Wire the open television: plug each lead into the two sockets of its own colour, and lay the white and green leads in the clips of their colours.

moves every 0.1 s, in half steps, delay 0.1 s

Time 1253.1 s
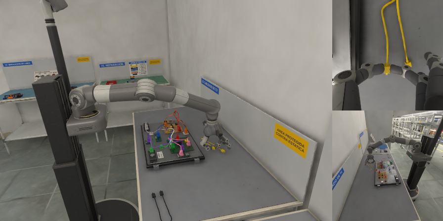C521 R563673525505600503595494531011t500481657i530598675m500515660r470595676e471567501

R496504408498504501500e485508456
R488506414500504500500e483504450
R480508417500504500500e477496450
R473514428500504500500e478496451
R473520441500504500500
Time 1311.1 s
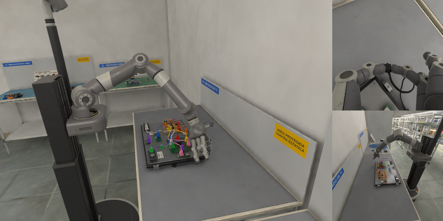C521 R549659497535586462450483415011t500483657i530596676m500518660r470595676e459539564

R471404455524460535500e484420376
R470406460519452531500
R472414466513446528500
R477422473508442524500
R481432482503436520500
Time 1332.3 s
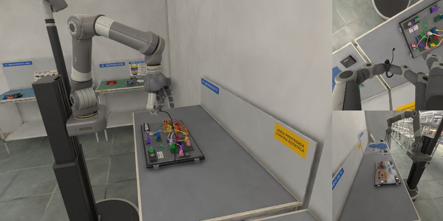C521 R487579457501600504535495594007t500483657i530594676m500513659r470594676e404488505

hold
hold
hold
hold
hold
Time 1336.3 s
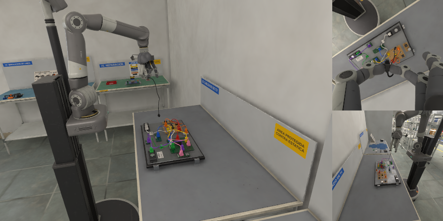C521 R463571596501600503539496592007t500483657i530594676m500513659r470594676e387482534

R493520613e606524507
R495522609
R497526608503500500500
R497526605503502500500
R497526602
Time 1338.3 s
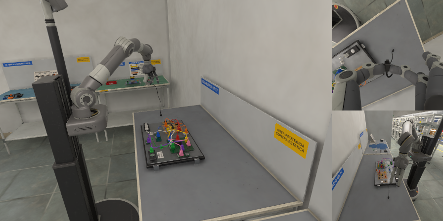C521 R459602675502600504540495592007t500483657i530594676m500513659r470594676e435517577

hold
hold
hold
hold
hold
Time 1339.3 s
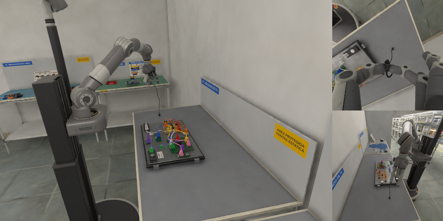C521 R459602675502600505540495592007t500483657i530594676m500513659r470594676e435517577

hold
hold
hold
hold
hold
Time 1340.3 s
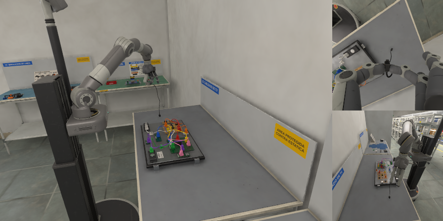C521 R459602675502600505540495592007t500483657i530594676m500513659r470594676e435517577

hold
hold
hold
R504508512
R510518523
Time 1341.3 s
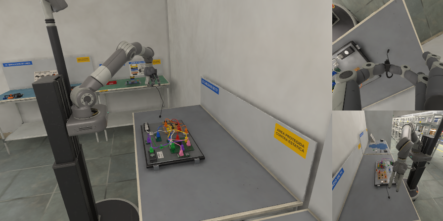C521 R461609681502600504540495591007t500483657i530594676m500513659r470594676e436523583

R475534447502504499500
R470536437502504499500e510466447
R469540436501504502500
R467548437501506502500
R465556441502506499500
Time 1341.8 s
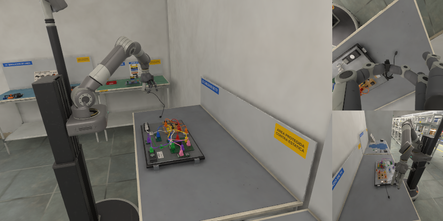C521 R455619667503600506544494590007t500483657i530594676m500513659r470594676e438516571

R464564442502506499500
R464568442502506499500
R468568444502506499500
R466568448503506500500
R468568451503506500500
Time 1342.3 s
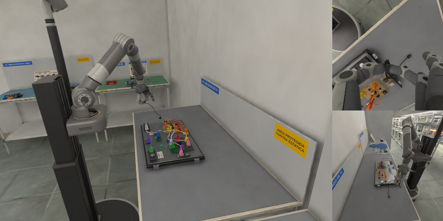C521 R445637651505600507549491586007t500483657i530594676m500513659r470594676e437511565

R472570456503506498500e502506506
R477570463503506498500e502512516
R477570467502504499500
R480568470502504499500
R481566474502504499500
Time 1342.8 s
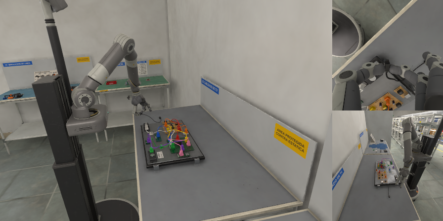C521 R437656639506599510554488583007t500483657i530594676m500513659r470594676e437513568

R484558479502504499500
R491550484
R497534492502502499500
R498520497
R499508498
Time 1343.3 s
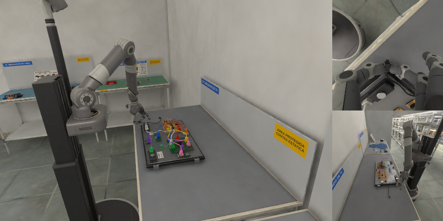C521 R434672635508599511557487581007t500483657i530594676m500513659r470594676e435518578

R500502500
hold
hold
R500510500493502490500
R500520500490502483500
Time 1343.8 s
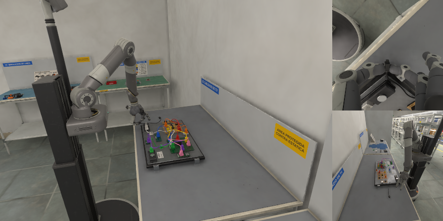C521 R434673635508599511557487581007t500483657i530594676m500513659r470594676e435518578

R498524504498500491500
R500522500510498503500
R502516493518496517500
R501512494523494527500
R500508497523494527500t500504498m500491495
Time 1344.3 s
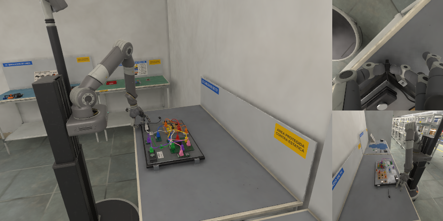C521 R434678635509599514556483581007t500483657i530594676m500513659r470594676e433520583

R502506496521496524500
R500504497518496524500e587540419
R502502499517494522500
R504502499517494522500
R503500500517496522500e587582386
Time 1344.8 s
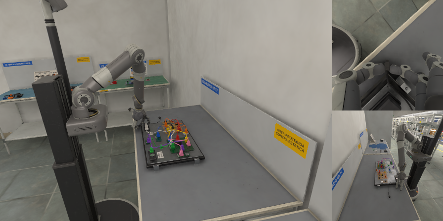C521 R433679635486594531556482581007t500483657i530594676m500513659r470594676e453529564

R503500500517496522500
R501500502519494526500e569618370
R504500499520494530500e555628371
R504500499518494524500
R501500502513496518500
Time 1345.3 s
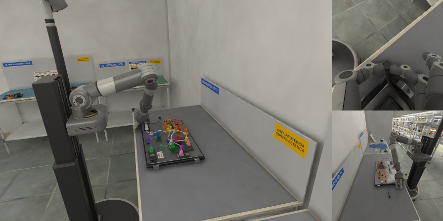C521 R433679635464583543556482581007t500482657i530594676m500513658r470594676e472555533

R501500502508498511500
R501500502504500505500
hold
R501500502
R503496500t500508496i500503499m500488494r500503499
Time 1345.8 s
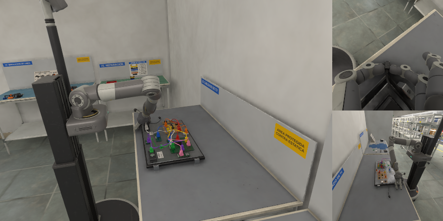C521 R433679635457577548556481581007t500482658i530594676m500512658r470595676e475567524

R500484500t500515491i500506497m500478486r500506498
R498470501497500500500t500522486i500504498m500469477r500504499
R500452497492500493500i500501500r500500501
R505438494485498486500i500498501m500468476r500496502
R514432489479498479500t500521486i500497502r500497501e463378543
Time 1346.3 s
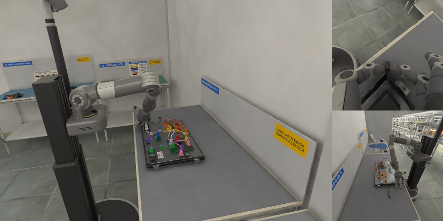C521 R433673635459579546556481581006t500484657i530599674m500513658r470599674e473559525

R519432486475496474500i500497501
R533432480473490471500r500498500
R546434478471484469500
R557440477474478469500
R566444475477472470500
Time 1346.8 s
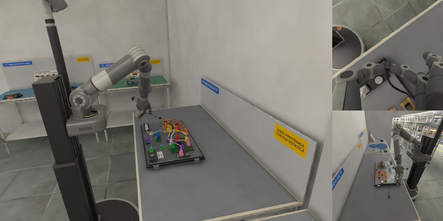C521 R441654630479595524546488588006t500484657i530595676m500513658r470595676e459526537

R572448476481470469500
R573452477483470468500
R575462483485470466500e466466518
R577474492489470466500
R582488498492470466500
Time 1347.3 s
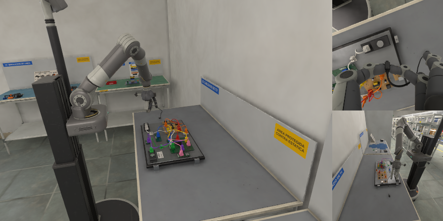C521 R461641623505600505518494598006t500484657i530595676m500513658r470594676e448512541

R582496503495470466500
R578506506497472467500
R568514511499476468500
R553526517501480474500
R537540522501484482500e516526531
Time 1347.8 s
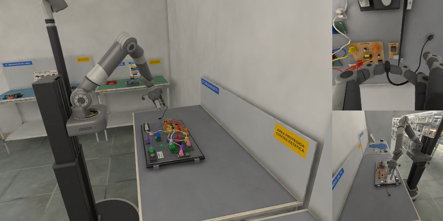C521 R483640624533594506490497599006t500484657i530595676m500513658r470594676e444510548

R522552526502490486500e522536536
R512558526503494490500
R504558522502494493500
R502556516501496494500
R502548509
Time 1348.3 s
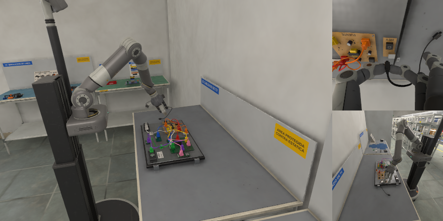C521 R489653631543590511481498598006t500484657i530595676m500513658r470594676e449519557

R499538506
R500528503
R498518501
R500510500
hold
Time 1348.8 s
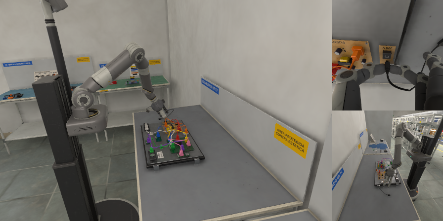C521 R489663633544589511480498598006t500484657i530595676m500513658r470594676e452525562

hold
R498506497501500504500
R498510497503500508500
R500510497502500506500
R502508499
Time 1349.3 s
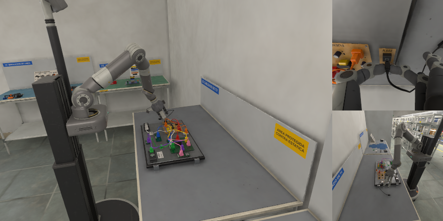C521 R489664632541590512480496598006t500484657i530595676m500513658r470594676e453526561

R500508500
R501506502
R503506500
R503508500
R502508499
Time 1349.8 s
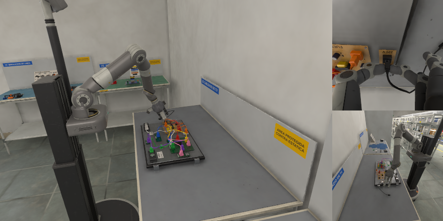C521 R489666632540591512480496598006t500484657i530595676m500513658r470594676e454527561

hold
hold
R503520500
R506530501
R506526501
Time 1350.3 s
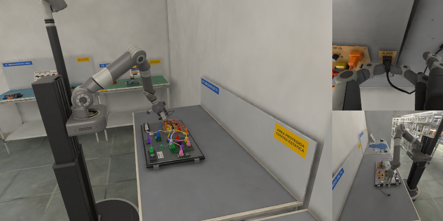C521 R489667632541591511480496598006t500484657i530595676m500513658r470594676e454528562

hold
hold
R503512500
R503506500
R500502500
R500498500
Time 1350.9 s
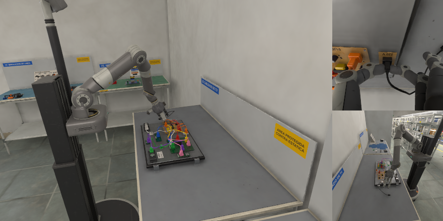C521 R489668632541591511480497598006t500484657i530595676m500513658r470594676e454529562

R500496500
hold
hold
Rt500519487i500502499m500470479r500503499
Rt500509494i500513494m500485490r500512494
Rt500496499i500519489m500503499r500522488
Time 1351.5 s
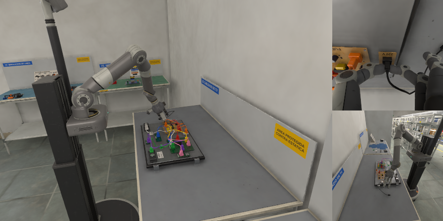C521 R489668632541591512480496598005t500484657i530596675m500512659r470596675e454528562

Rt500491501i500522486m500511502r500521487
Rt500490501i500517488m500512502r500516489
Rt500491502i500512491m500511502r500512491
Rt500493501i500507494m500504501
hold
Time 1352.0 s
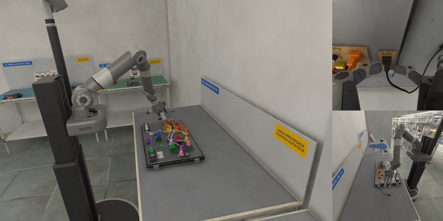C521 R489667632541591512480496598027t500474658i530622659m500524660r470622659e454528562

Rt500497500m500499500
hold
Rt500499500
Rt500501500
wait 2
R490490497t500501500
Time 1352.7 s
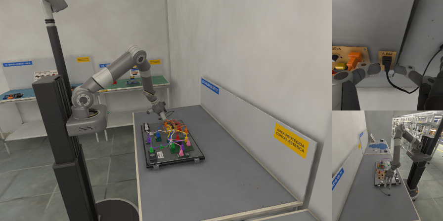C521 R489667632541591512480496598028t500472658i530625657m500524661r470624657e454528562

R480478497500500503500t500502500
R471464502498500507500e492478483
R466458508498502511500
R467456523499506518500
R466458538497508522500
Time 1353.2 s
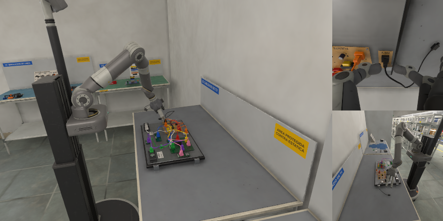C521 R483660633536592511481496598026t500474658i530625657m500524661r470624657e452523559

R473470558498508524500
R481488574499510526500
R488506584498510524500
R492520589500510523500e521576551
R496530584500510520500e518582554
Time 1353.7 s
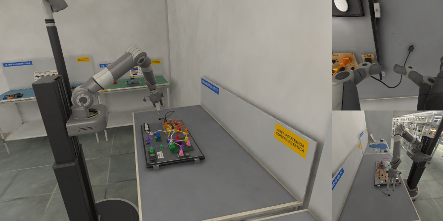C521 R477654649516598507491495599026t500475658i530625657m500524661r470624657e454531564

R498536574500508517500e510578553
R502544562501506512500e503574550
R503552550502506509500
R505552539
R505546526501504502500
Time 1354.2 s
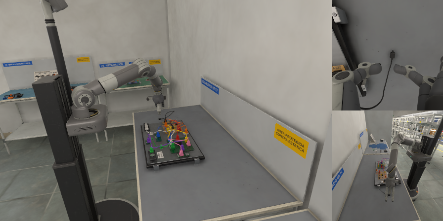C521 R476666669501600505499495600026t500475658i530625657m500524661r470624657e457552579

R501532514
R499520506503500500500
hold
R502502499
hold
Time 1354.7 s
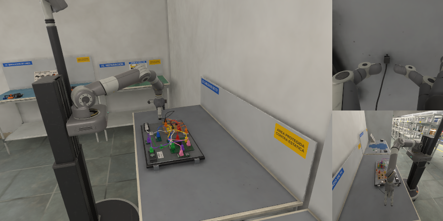C521 R476674673500600506501494600026t500475658i530625657m500524661r470624657e456560583

hold
R500512500500502500500
R500524500
R500530500500502500500
R502528499
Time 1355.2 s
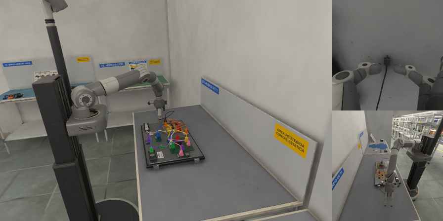C521 R476677673500600506502494600026t500475658i530625657m500524661r470624657e456562584

R499524498
R498518501
R498510501
hold
hold
Rt500504501m500494500
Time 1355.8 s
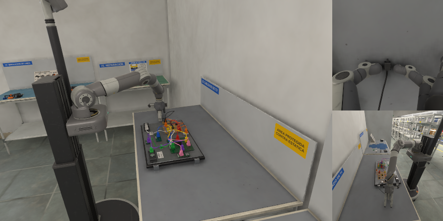C521 R476682673500600506502494600026t500475657i530625657m500524661r470624657e456565585

R500502500
hold
Rt500503500m500494499
Rt500503500m500494499
hold
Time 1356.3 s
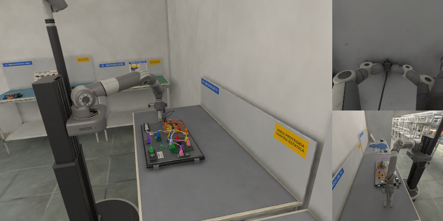C521 R476682673500600506502494600015t500479658i530625657m500517660r470624657e456565585

Rt500499500i500500501m500499499
Rt500501499i500496504m500495497r500497503
Rt500503498i500493506m500492495r500493506
Rt500504498i500493506m500491495r500493506
Rt500506498i500492506m500491496r500492506
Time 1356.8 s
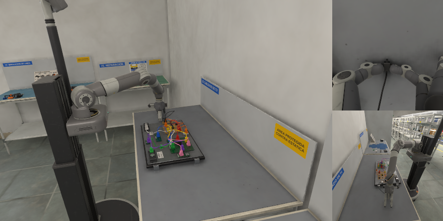C521 R476682673500600506502494600012t500479657i530620661m500514659r470621661e456565585

Ri500492506r500492506
Ri500492506r500492506
Ri500492505r500492505
Ri500492505r500492505
R499496498i500492505r500493505
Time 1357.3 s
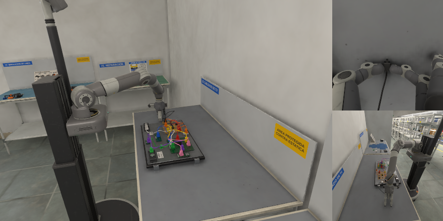C521 R476682673500600506502494600011t500480657i530610668m500514659r470610669e456565585

R498486497i500492505r500492505
R491474494500502500500i500492505r500494504
R480462490500504500500i500494503r500500499
R469456479500508500500r500500499e505450476
R457454467500514500500e506442468
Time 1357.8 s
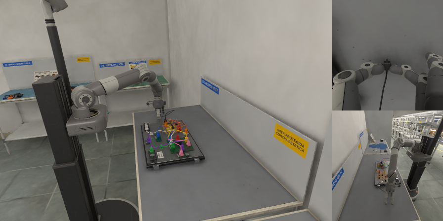C521 R473676671500600507504493600011t500480657i530599675m500514660r470603673e456560583

R446456458500518500500i500497501r500495503e501434464
R438460452500522500500r500493503
R435466447501524502500
R436474446501524502500i500498501r500497501
R438482444503526500500r500498501
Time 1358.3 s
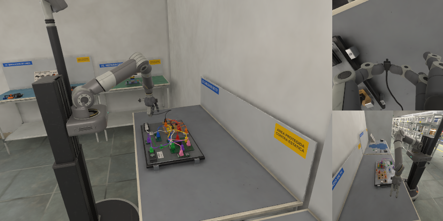C521 R457665659502600508524492597011t500480657i530596676m500514660r470596676e455541573

R438490442503526500500e485448474
R440498440503526500500e484456479
R445504441502526499500e480458487
R452512446502524499500e478466497
R457522453502520499500
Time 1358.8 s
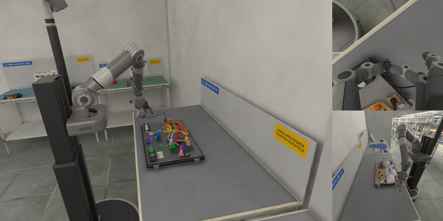C521 R441664643506599510547488588011t500480657i530595677m500514660r470595676e450526567

R465528461501516502500
R477532473501510502500
R488530484500506500500
R494524492
R498514497
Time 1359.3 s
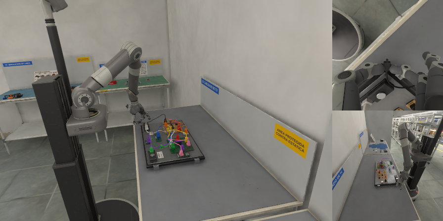C521 R434672635507599511556487582011t500480657i530594677m500514660r470595676e447524571

R502504499
hold
hold
hold
R500510500494502489500
R500520500490504483500
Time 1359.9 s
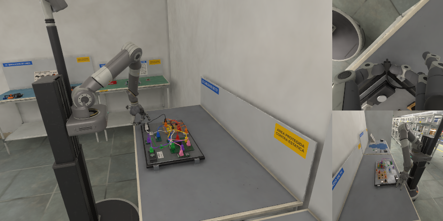C521 R434673634507599511556487582011t500480657i530594677m500514660r470595676e447525571

R498524501498502491500
R502522499511498504500
R502516493519496518500
R501512494523494527500
R502510496526492531500
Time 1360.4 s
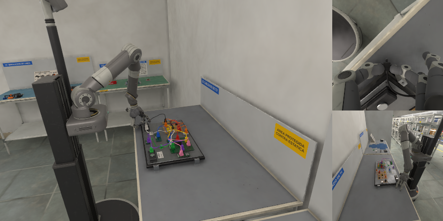C521 R434678635508599514556484581011t500481657i530594677m500515660r470595676e447527574

R502506496527492532500
R503504498524494532500
R503504498523494530500
R503502500523494530500m500490496
R504500499524494532500
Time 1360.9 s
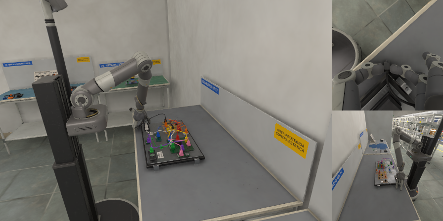C521 R433679634480592535556482581011t500480657i530594677m500514659r470595676e465541549

R504500499522494529500e541632376
R504500502517494522500
R501500502512496516500
hold
hold
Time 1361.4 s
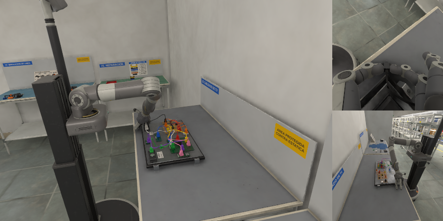C521 R433679635459578547556481581011t500480658i530594677m500514660r470595676e475569522

hold
hold
hold
hold
hold
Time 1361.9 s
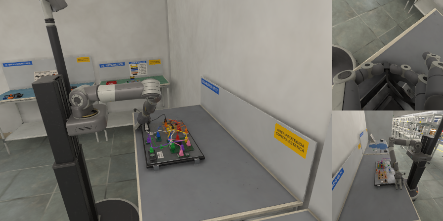C521 R433679635458577548556481581011t500480658i530594677m500514660r470595676e475571521

hold
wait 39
R500486503t500509496i500502499m500486493r500502499
R498470504497500500500t500516492i500506497m500476485r500505497
R500452507491504494500t500523486i500505498m500466474r500504498
R502438509486506488500i500501499r500501500
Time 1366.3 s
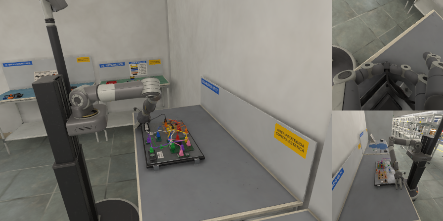C521 R433676635458578547556481581010t500481657i530596676m500514660r470596675e474568521

R508432514480510483500i500498501m500465474r500498501e469378559
R512434516474512479500i500497501r500497502e456374571
R521432521472514476500i500498501r500497501e442378579
R533428530471518475500
R546426538470522477500t500523485i500498501
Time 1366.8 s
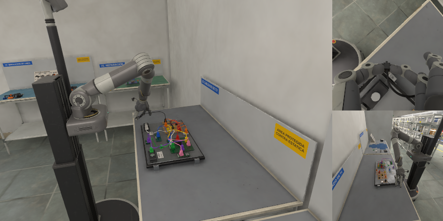C521 R437658639477591533562487578009t500481658i530596675m500513660r470596676e465535538

R555426543471524479500
R561432544473524481500
R564436542474524482500
R571442534476524485500e470492560
R579452525478526487500e483508553
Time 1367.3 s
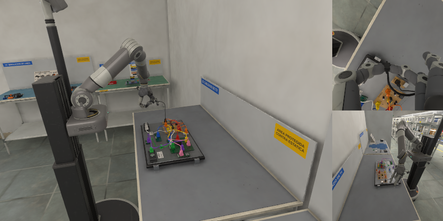C521 R452639649500599510576493564009t500481658i530595676m500514660r470595676e449519558

R590464517480526490500
R596472510483526490500
R597476502484526492500
R596480495484524492500
R594488484485522494500
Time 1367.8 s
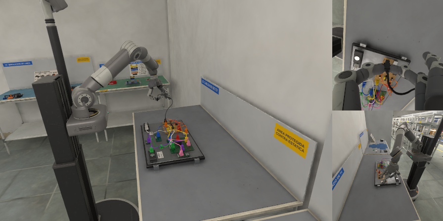C521 R477628653509599491590496544009t500481658i530595676m500514660r470595676e446524571

R588496474486520495500
R583502460489516496500
R579508448492514496500e522528496
R574512442492514496500e524526489
R569516442492512499500
